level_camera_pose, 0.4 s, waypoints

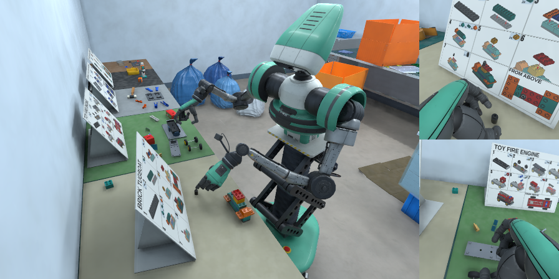R -116 606 1152, 3 90 -43, -100 2 -2, 30, tips 16 15 107, 16 78 108, 6 44 74, -10 40 66, -21 39 59. L -36 696 811, -55 79 27, 44 0 90, 21, tips 15 -22 125, 15 -72 125, 6 -43 74, -10 -40 66, -22 -39 60. Base. Camera 754, 0 51 86, 100 0 0
R471651538503590457400502498030t500500500i500500500m500500500r500500500l500500500 L491674453445579527544500590021t500500500i500500500m500500500r500500500l500500500 B500500500

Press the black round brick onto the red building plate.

L488679451
